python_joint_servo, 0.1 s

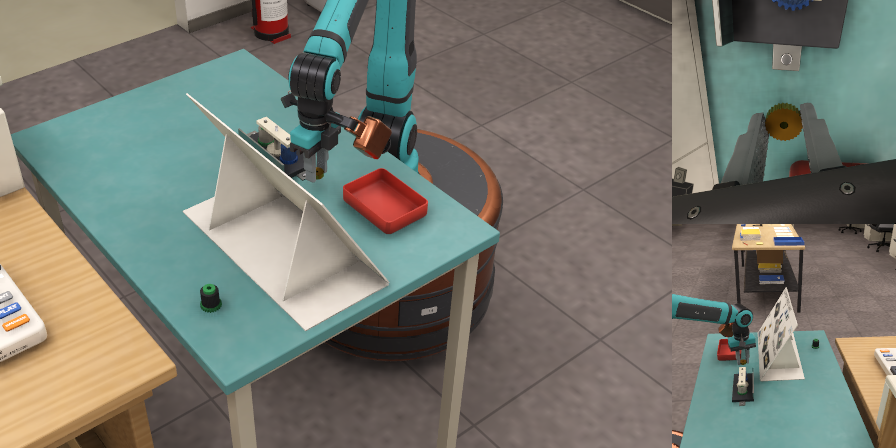R joints -7 -11 123 0 68 -76, 514 52 841, 0 0 -100, -99 13 0, 29. Base. Camera 1880 824 2012, -68 -36 -64, -47 88 -1
arm.servo_j([-0.116, -0.194, 2.155, -0.003, 1.180, -1.321])
arm.gripper.move(0.029)
base.move(0.000, 0.000, 0.000)

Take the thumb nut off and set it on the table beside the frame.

arm.servo_j([-0.114, -0.185, 2.183, 0.000, 1.139, -1.315])
arm.gripper.move(0.019)
